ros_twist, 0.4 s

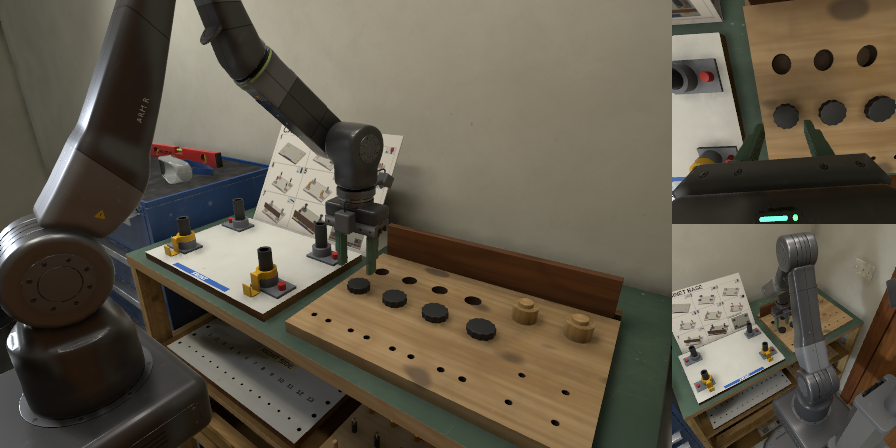R 498 -140 80, -1 1 -100, 5 -100 -1, 56. Base. Camera -50 -575 443, 69 61 -37, 65 -76 -4

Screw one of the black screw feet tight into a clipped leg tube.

twist: {linear: {x: 0.002, y: -0.005, z: -0.003}, angular: {x: -0.01, y: -0.01, z: 0.00}}
gripper: {position: 0.056}
cmd_vel: {linear: {x: 0.000, y: 0.000}, angular: {z: 0.000}}
